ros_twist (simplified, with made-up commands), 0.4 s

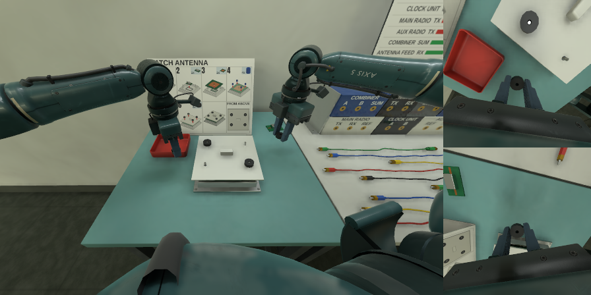R 426 -315 903, 0 1 -100, -99 -16 0, 27. L 468 18 884, 0 -1 -100, -99 -15 0, 27. Base. Head -16 42. Camera 110 -23 1192, 71 -21 -67, -28 -96 0

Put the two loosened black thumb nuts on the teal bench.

right_twist: {linear: {x: -0.025, y: -0.097, z: -0.139}, angular: {x: -0.01, y: 0.00, z: -0.21}}
right_gripper: {position: 0.021}
left_twist: {linear: {x: 0.019, y: 0.024, z: -0.138}, angular: {x: 0.00, y: 0.00, z: -1.06}}
left_gripper: {position: 0.021}
cmd_vel: {linear: {x: 0.000, y: 0.000}, angular: {z: 0.000}}
head: {pan: 0.00, tilt: 0.00}
